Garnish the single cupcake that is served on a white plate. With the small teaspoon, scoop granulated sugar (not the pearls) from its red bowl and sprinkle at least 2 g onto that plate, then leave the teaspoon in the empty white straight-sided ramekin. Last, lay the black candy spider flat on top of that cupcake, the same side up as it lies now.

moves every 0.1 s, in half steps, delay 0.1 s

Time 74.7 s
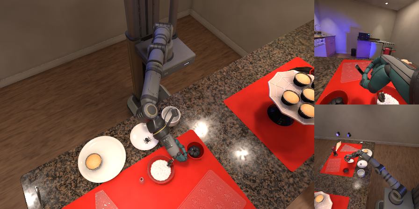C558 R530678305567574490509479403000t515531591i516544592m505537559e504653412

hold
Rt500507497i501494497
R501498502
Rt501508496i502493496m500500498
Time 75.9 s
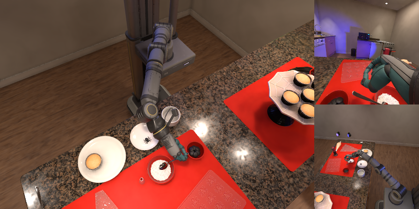C558 R530678305567574490509479403000t514534590i516542591m506537556e504652413

R503494501513514501500t502505497i501494496
R503492501520522501500t502506497
R502492499527528501500t502507497i500493496
R500494500523524501500t502505498i501495497m500501498
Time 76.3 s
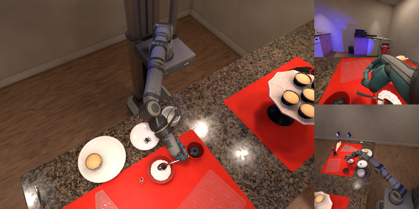C558 R531677305566574490501487401000t513534590i516542591m506537556e506650413

Rt501501500i500499499
Rm500500499
Ri500499499m500499501
Rt501500499m500499502
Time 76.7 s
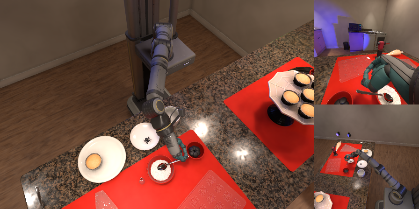C558 R531677305565575491493494400000t514534590i516543592m506538554e508648414

Rm500500502
hold
Rm500500501
hold
hold
hold
hold
hold
hold
Rt501502500
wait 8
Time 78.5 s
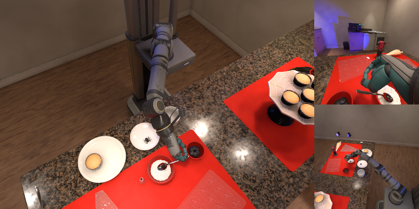C558 R531677305565575491492495400000t514533590i516543591m506537557e508648414

Rt501501499
hold
hold
hold
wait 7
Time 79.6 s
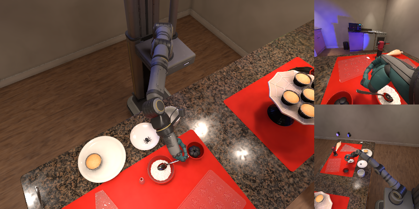C558 R531677305565575491492495400000t514533590i516543591m506537557e508648414

hold
hold
hold
hold
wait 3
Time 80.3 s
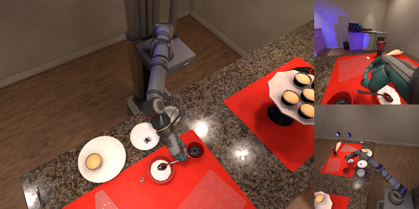C558 R531677305565575491492495400000t514533590i516543591m506537557e508648414

hold
hold
hold
hold
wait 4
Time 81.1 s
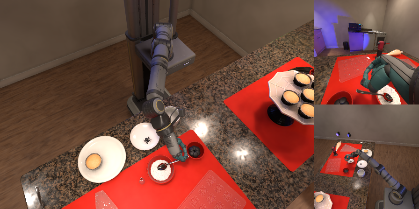C558 R531677305565575491492495400000t514533590i516543591m506537557e508648414

hold
hold
hold
hold
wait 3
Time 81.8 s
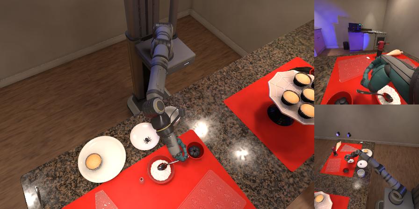C558 R531677305565575491492495400000t514533590i516543591m506537557e508648414

hold
hold
hold
hold
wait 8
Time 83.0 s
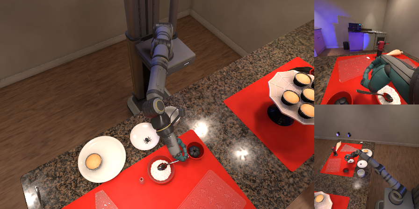C558 R531677305565575491492495400000t514533590i516543591m506537557e508648414

hold
Rt501502500
hold
hold
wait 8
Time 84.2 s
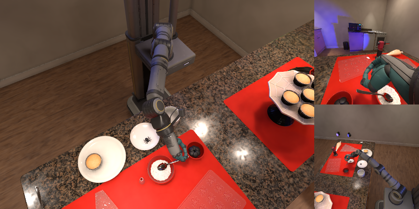C558 R531677305565575491492495400000t514533590i516543591m506537557e508648414

hold
hold
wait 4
Ri501499499
Rt501501499
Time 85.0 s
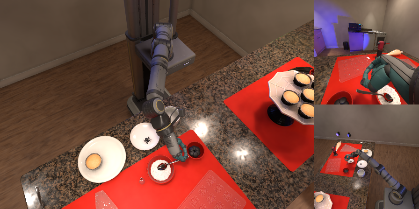C558 R531677305565575491492495400000t514533590i516543591m506537557e508648414

Rt500501499
hold
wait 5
Ri500498499
hold
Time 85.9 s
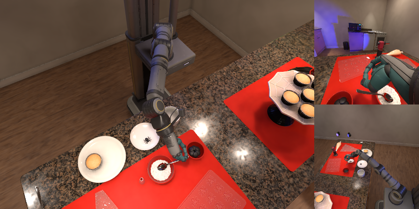C558 R531677305565575491492495400000t514533590i517543591m506537557e508648414

hold
hold
hold
hold
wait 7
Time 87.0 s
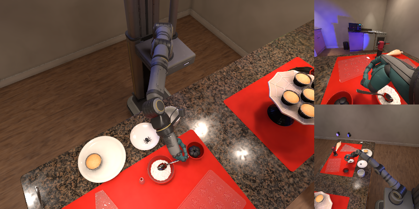C558 R531677305565575491492495400000t514533590i517542591m506537557e508648414

hold
hold
hold
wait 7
Rt501501501i500500501m500500501
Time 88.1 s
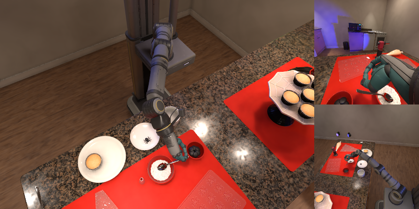C558 R531677305565575491492495400000t514533590i517542591m506537557e508648414

Rt501495506i498510510m499498510
Rt499479514i498528515m498507530
Rt497466514i501541511m498530545
Rt497463507i503537502m498548537
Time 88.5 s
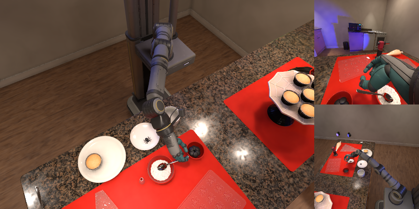C558 R531677305565575491492495400014t514522600i515560605m505537577e508648414

Rt501476501i503521498
Rt501487498
Rm501514500
Rt499497499
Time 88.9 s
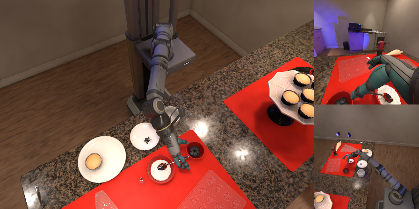C558 R531677305565575491492495400081t513492604i518589604m503582605e508648414

Rm500506500
hold
Rt500503501i500499501m500500499
R500500500503502498500t500511501i500494501m500494500
R498500501507506493500t500516501i500488501m500488500
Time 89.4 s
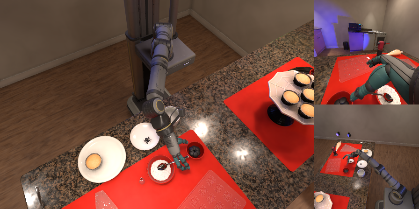C558 R531677305565575491492495400081t513491604i518588605m503589605e508648414

R498500504513514487500i500486500m500488500
R495498506520520479500t500511500i500488500m500488500
R494498509524526474500t500512500i500489500m500488500
R492498510527528472500t500513500i500487500m500488500
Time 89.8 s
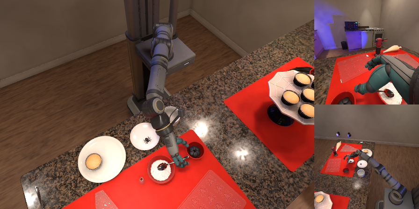C558 R530677306570571491485503401053t513508605i518572605m503574605e508647414

R492500510528528471500t500513500i500488500m500488500
R492498510527528469500t500510500i500488500m500488500
R492500510530530470500t500504499i500496499m500498499
R492500510528530471500t500499500i500499500m500499500
